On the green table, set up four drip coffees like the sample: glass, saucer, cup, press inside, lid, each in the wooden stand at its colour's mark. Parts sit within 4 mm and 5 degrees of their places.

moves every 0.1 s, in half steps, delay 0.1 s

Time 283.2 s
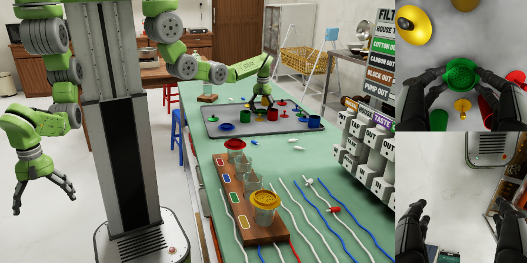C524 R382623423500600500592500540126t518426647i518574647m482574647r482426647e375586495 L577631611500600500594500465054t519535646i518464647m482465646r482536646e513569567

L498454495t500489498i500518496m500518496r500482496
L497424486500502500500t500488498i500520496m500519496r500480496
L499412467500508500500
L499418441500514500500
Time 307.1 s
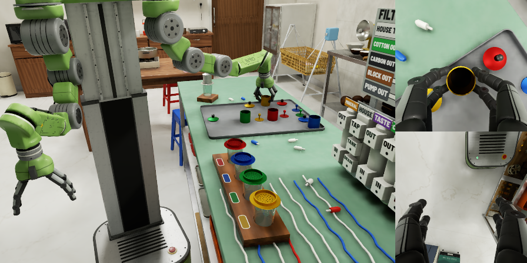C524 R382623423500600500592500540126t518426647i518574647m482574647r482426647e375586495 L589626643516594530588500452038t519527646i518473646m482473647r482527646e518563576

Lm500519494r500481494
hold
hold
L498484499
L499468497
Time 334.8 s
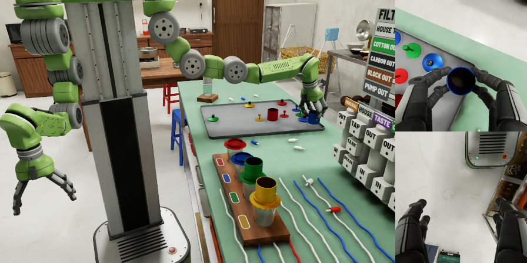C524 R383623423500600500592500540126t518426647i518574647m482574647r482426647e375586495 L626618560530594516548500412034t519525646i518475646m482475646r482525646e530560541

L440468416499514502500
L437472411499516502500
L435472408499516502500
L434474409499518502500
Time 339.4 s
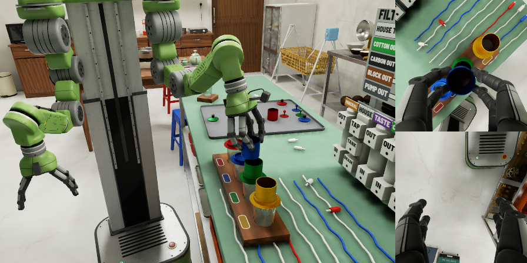C524 R381624433500600501592500540126t518426647i518574647m482574647r482426647e374586507 L532587437524595482438501421034t519525646i518475646m482475646r482525646e484562511

Li501519494m501518494r501482494 B459513500
Li501519494m501518494r502482494 B473509500
Li502519494m502518494r502482494
Li502519494m502518494r502482494
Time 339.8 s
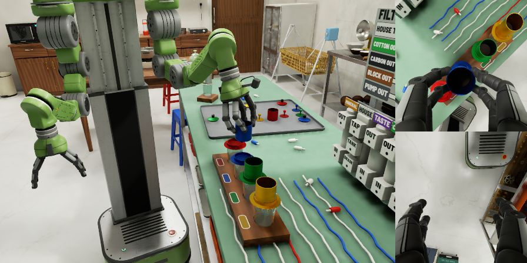C524 R380622454500600499592500540126t518426647i518574647m482574647r482426647e372586524 L530585459525595480438499421034t519525646i518475646m482475646r482525646e482562529

Li502519494m502518494r502482494
Li502519494m502518494r502482494
Li502519494m502518494r502482494
Li502519494m502518494r502482494
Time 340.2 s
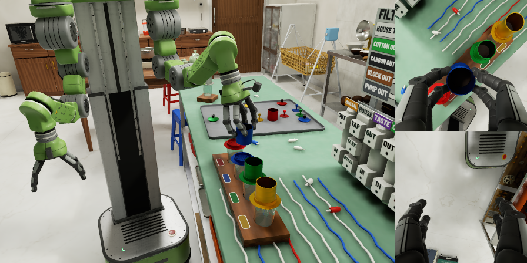C524 R380624450500600501592500540126t518426647i518574647m482574647r482426647e372586524 L531587455524595482438501421034t519525646i518475646m482475646r482525646e482562529

Li502519494m502518494r502482494
Li502519494m502518494r502482494
Li502519494m502518494r502482494
Li502519494m502518494r502482494
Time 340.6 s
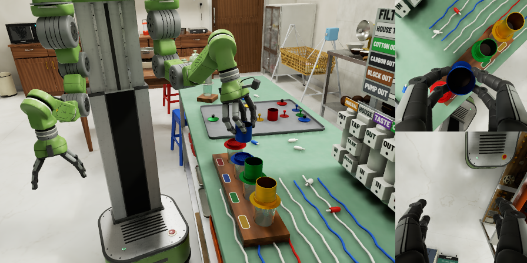C524 R380623452500600500592500540126t518426647i518574647m482574647r482426647e372586524 L531586458525595481438500421034t519525646i518475646m482475646r482525646e482562529

Li502519494m502518494r502482494
L498514504i502519494m502518494r502482494
L498540504i502519494m502518494r502482494
L497560501i502519494m502518494r502482494
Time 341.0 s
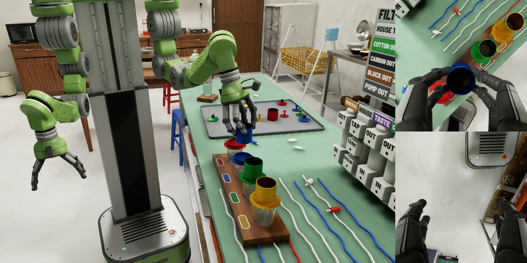C524 R380623452500600500592500540126t518426647i518574647m482574647r482426647e372586524 L531587457525595481438500421034t519525646i518475646m482475646r482525646e482563529

L498562499500498500500i502519494m502518494r502482494
L498544499i502519494m502518494r502482494
Lt499487496i502519494m502518494r502482494
L499502502i502519494m502518494r502482494
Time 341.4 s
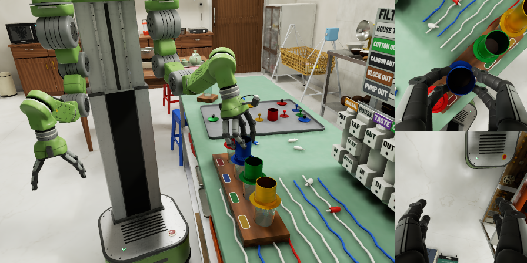C524 R380623452500600500592500540126t518426647i518574647m482574647r482426647e372586524 L530599456524595482439500421034t519525646i518475646m482475646r482525646e481569531

Li502519494m502518494r502482494
Li502519494m502518494r502482494
L499498502i502519494m502518494r502482494
Li502519494m502518494r502482494
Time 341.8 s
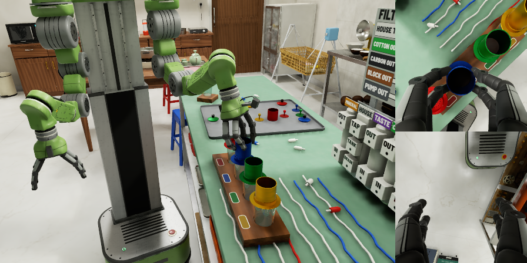C524 R380623452500600500592500540126t518426647i518574647m482574647r482426647e372586524 L530599456525595481439500421034t518525646i518475646m482475646r482525646e481569531

Li502519494m502518494r502482494
Li502519494m502518494r502482494
Li502519494m502518494r502482494
Li502519494m502518494r502482494
L498500504i502519494m502518494r502482494
L500504504498500499500i502519494m502518494r502482494
L500508504i502519494m502518494r502482494
L501510503i502519494m502518494r502482494
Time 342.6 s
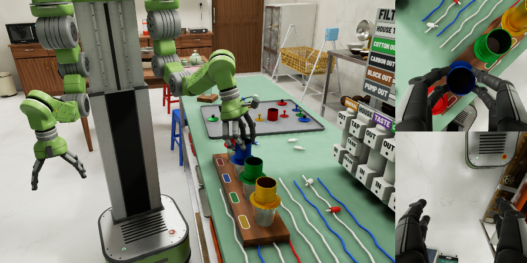C524 R380623452500600500592500540126t518426647i518574647m482574647r482426647e372586524 L531600457525595481439500421034t518525646i518475646m482475646r482525646e481570531

L499510502i502519494m502518494r502482494
L499510502i502519494m502518494r502482494
L499510502i502519494m502518494r502482494
L499506502i502519494m502518494r502482494
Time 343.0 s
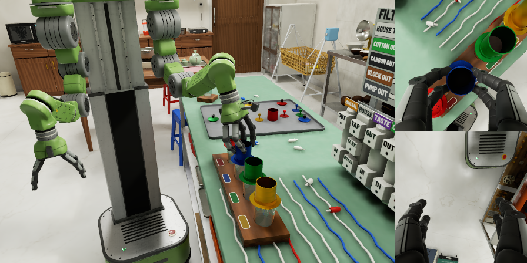C524 R380623452500600500592500540126t518426647i518574647m482574647r482426647e372586524 L531603457525595481439500421034t518525646i518475646m482475646r482525646e480571532

Li502519494m502518494r502482494
Li502519494m502518494r502482494
Li502519494m502518494r502482494
Lt500488496i502517495m502517495r502484495
Lt500495498i501508498m501508498r501493498
L499498502t500501500i500500501m500499500r500501500
Li500499500
L499496502t500501500i500498500m500498500r500501500
L499488502t500502500i500498499m500498500r500502500
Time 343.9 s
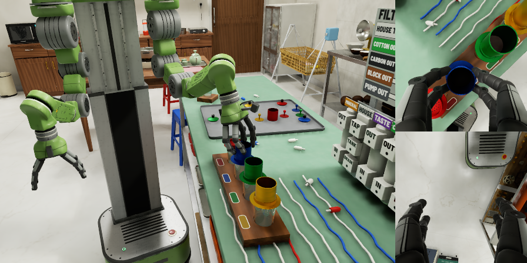C524 R380623452500600500592500540126t518426647i518574647m482574647r482426647e372586524 L531603457525595481439500421038t518527646i518473647m482473646r482527646e480571532

L499478502t500504500i500497500m500496500r500504500
L501456503t500509500i500491500m500491500r500510500
L503434508t500514500i500486500m500486500r500515500
L508434523501496503500i500488500
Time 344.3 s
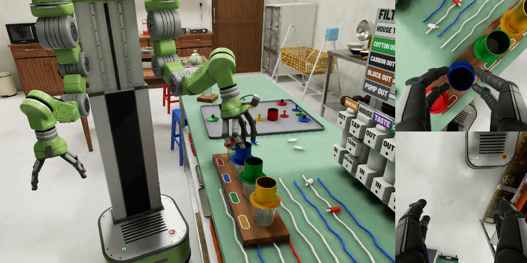C524 R380623452500600500592500540126t518426647i518574647m482574647r482426647e372586524 L531598457525595481439500421046t518531646i518469646m482469646r482531647e481569531

L515452541503490503500
L527476565503486503500
L537494587504480506500
L542508602504476506500
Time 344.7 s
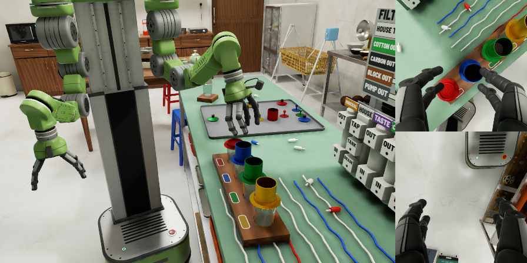C524 R380623452500600500592500540126t518426647i518574647m482574647r482426647e372586524 L535588467524596483445499417069t518542646i518458646m482458646r482543647e482564534

L543516605504476506500
L542520602504474506500
L542522602506472507500
L542522602506472507500
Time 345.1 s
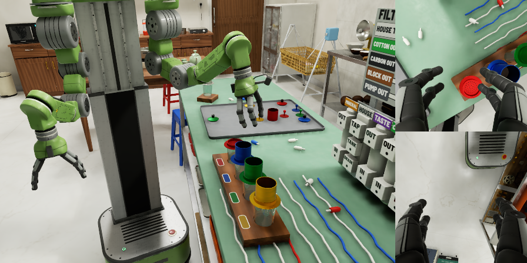C524 R380623452500600500592500540126t518426647i518574647m482574647r482426647e372586524 L544591488522597489461499408069t518543646i518458646m482458646r482543646e482566543

L542522602504472506500
L542522602502472505500
L542522602501470507500
L542520602503470508500
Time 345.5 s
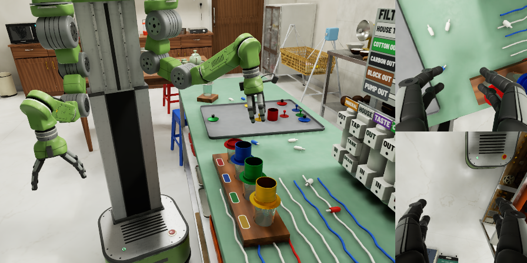C524 R380623452500600500592500540126t518426647i518574647m482574647r482426647e372586524 L552596507519598494478499403069t518543646i518458646m482458646r482543646e483567550

L542520602504470506500
L542520602502470505500
L540520601501470507500
L542520602501470507500
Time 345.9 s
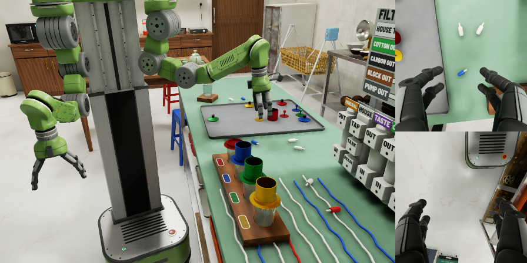C524 R380623452500600500592500540126t518426647i518574647m482574647r482426647e372586524 L562601530514599499502499400069t518543646i518458646m482458646r482543646e485568555

L542520602500470504500
L542520602500472504500
L539520603500472506500
L539520603500472506500
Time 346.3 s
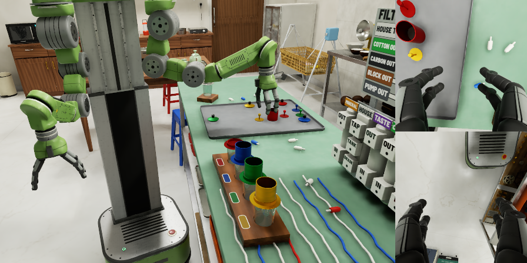C524 R380623452500600500592500540126t518426647i518574647m482574647r482426647e372586524 L571605552509600501523499403069t518543646i518458646m482458646r482543646e492568560

L540520601500474504500
L542520602500476504500
L542520602498476504500
L539518594498478504500
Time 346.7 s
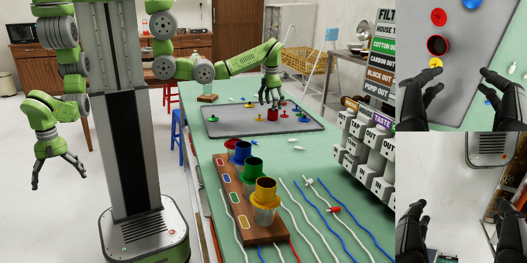C524 R380623452500600500592500540126t518426647i518574647m482574647r482426647e372586524 L580610573503600501541500409069t518543646i518458646m482458646r482543646e502567566

L533518583498480504500
L524514562499486502500
L515510541500492500500
L507504520
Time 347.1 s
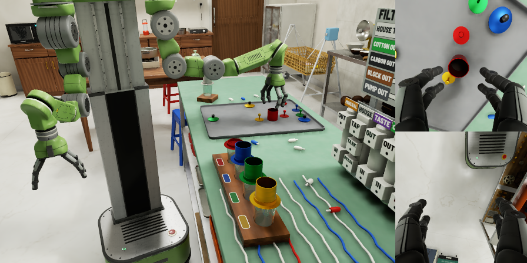C524 R380623452500600500592500540126t518426647i518574647m482574647r482426647e372586524 L586614588500600500552500414069t518543646i518458646m482458646r482543646e511564573

hold
hold
hold
hold
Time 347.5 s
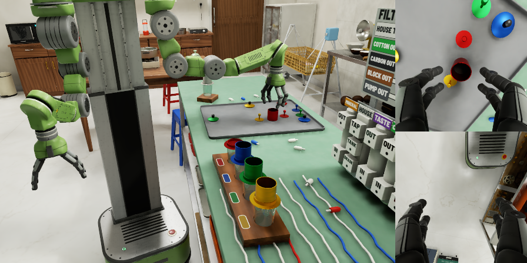C524 R380623452500600500592500540126t518426647i518574647m482574647r482426647e372586524 L587614590500600500552500415069t518543646i518458646m482458646r482543646e512564574

hold
L497498501
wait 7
L496510500t500496500i500504500m500504500r500496500
L496524500t500490500i500510500m500510500r500490500
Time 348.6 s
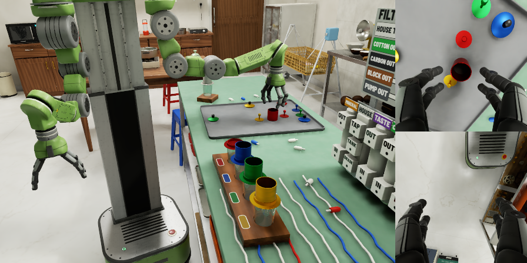C524 R380623452500600500592500540126t518426647i518574647m482574647r482426647e372586524 L587614590500600500552500415069t518543646i518458646m482458646r482543646e512564574

L496540500t500488500i500512500m500512500r500488500
L497546501t500488500i500512500m500512500r500488500
L498542499t500489500i500512500m500512500r500488500
L498532499t500498500i500504500m500504500r500496500
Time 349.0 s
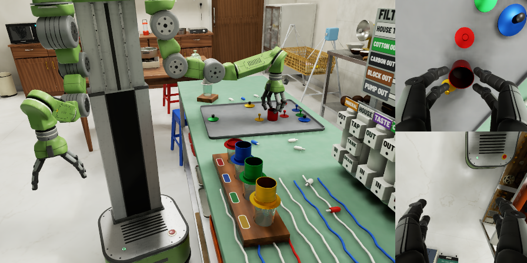C524 R380623452500600500592500540126t518426647i518574647m482574647r482426647e372586524 L587623590500600500552500415043t518529646i518470646m482470646r482530647e512568574

L497516501t500493499i500511498m500511498r500489498
Lt500490497i500515495m500516495r500484495
Lt500488496i500516495m500516495r500483495
hold
Li500515496r500484495
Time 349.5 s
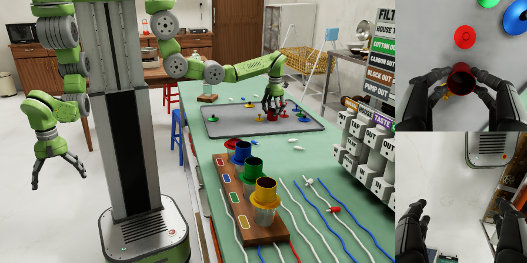C524 R380623452500600500592500540126t518426647i518574647m482574647r482426647e372586524 L587626590500600500552500415033t519525646i518475646m482476646r482525646e511570574

Lt500489497i500516495m500516495
Lr500483495
Li500517495
L498496499t500488496m500517494r500482494
L498484499
L496470498
L496454490
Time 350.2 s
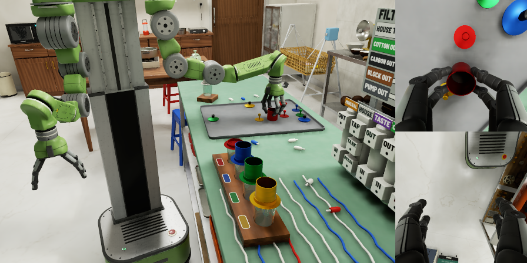C524 R380623452500600500592500540126t518426647i518574647m482574647r482426647e372586524 L587625590500600500552500415033t519524646i518475646m482476646r482525646e511570574

L494444478500504500500
L490450452500512500500
L483466426499518502500
L478478406499522502500
